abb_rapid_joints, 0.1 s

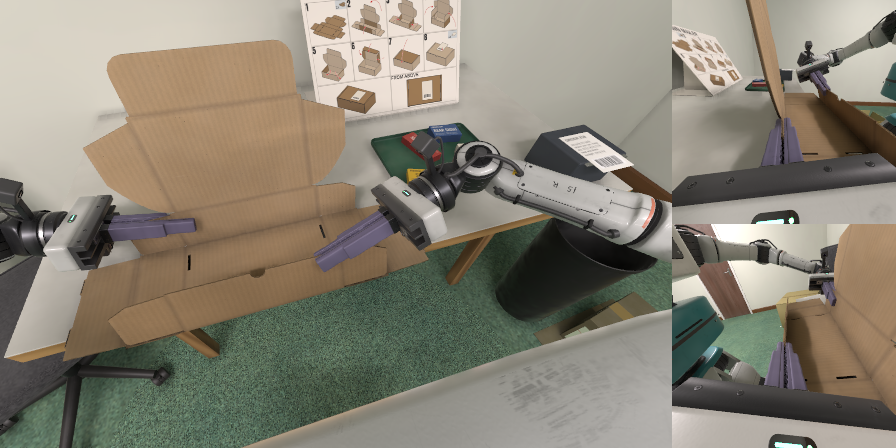R joints 38 59 -53 111 -49 58 -55, 357 -65 873, -16 93 -34, 93 2 -37, 3. L joints 74 52 -102 73 -3 67 -103, 499 140 859, -2 -98 -19, -98 -2 19, 2. Torso joints 276. Base. Head -16 52. Camera 142 -21 1238, 59 -17 -79, -27 -96 0
T_ROB_R: MoveAbsJ [38.3,58.8,-52.8,110.6,-48.9,58.1,-54.6], vmax, fine, tool0;
T_ROB_R: g_MoveTo 2.5;
T_ROB_L: MoveAbsJ [74.4,52.4,-102.1,72.7,-3.2,66.6,-103.0], vmax, fine, tool0;
T_ROB_L: g_MoveTo 2.4;
Set_torso [275.9];
Set_base [0.0,0.0,0.0];
Set_head [-15.9,51.9];

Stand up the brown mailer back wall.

T_ROB_R: MoveAbsJ [38.3,57.6,-53.7,108.5,-48.7,58.9,-53.4], vmax, fine, tool0;
T_ROB_R: g_MoveTo 0.0;
T_ROB_L: MoveAbsJ [71.7,53.8,-100.0,74.2,-3.3,65.5,-110.3], vmax, fine, tool0;
T_ROB_L: g_MoveTo 0.0;
